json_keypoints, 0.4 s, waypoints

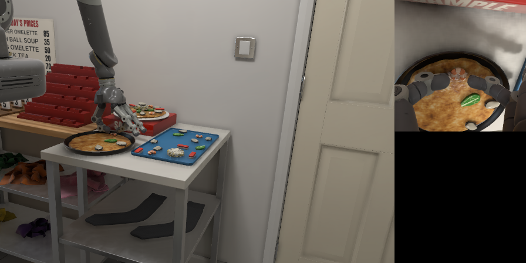R 565 40 31, 1 -14 -99, 8 -99 14, 27, tips 0 -29 158, 30 112 167, 0 22 160, -30 113 166. Base. Camera -378 -673 379, 90 35 -27, 38 -92 6
{"arm": {"points": [563.2, 56.6, 149.6, 562.7, 63.1, 27.5, 566.6, 16.5, 34.1], "thumb": [0.0, -28.7, 158.1], "index": [30.3, 112.2, 167.4], "middle": [0.0, 21.8, 160.2], "ring": [-30.3, 112.7, 165.9]}, "base": [0.0, 0.0, 0.000]}

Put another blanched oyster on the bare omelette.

{"arm": {"points": [579.4, 14.2, 167.5, 576.7, 25.8, 44.6, 590.9, -30.1, 52.9], "thumb": [0.0, -32.1, 158.1], "index": [30.3, 122.6, 158.3], "middle": [0.0, 29.5, 160.1], "ring": [-30.3, 124.3, 157.7]}, "base": [0.1, 0.0, -0.001]}
